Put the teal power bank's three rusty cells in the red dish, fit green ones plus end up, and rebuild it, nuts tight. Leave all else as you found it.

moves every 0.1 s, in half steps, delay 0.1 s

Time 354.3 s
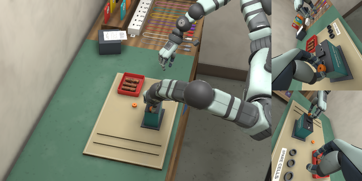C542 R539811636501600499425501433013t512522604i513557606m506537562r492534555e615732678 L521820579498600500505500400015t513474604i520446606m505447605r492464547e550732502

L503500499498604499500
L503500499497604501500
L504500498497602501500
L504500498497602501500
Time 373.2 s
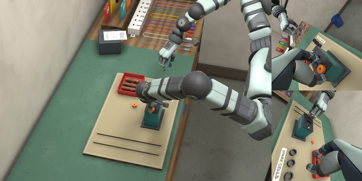C542 R539811636501600499426501433013t512522604i513557606m506537562r492534555e615732678 L521820579501600499495499400028t512481604i520440606m506441605r492466555e552728509

L501500498502394501500
L502500501500394500500
L502498501500396500500
L502498501500398500500
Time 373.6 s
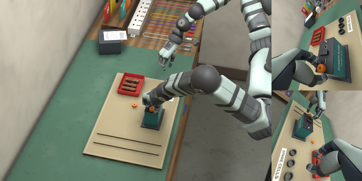C542 R539811636502600499426501433013t512522604i513557606m506537562r492534555e615732678 L521820578500600499567499425028t512481604i520440606m506441605r492466555e558721514

L502498501501398498500
L502498501501396498500
L500498500500394500500
L501498498500392500500
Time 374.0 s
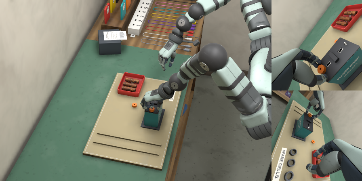C542 R539811636501600499426501433013t512522604i513557606m506537562r492534555e615732678 L521819579501600500600499492028t512481604i520440606m506441605r492466555e566718538

L501500498500390500500e503544585
L499500497500400500500e486554564
L500500496500420500500e481552545
L502498497500448500500e482540529
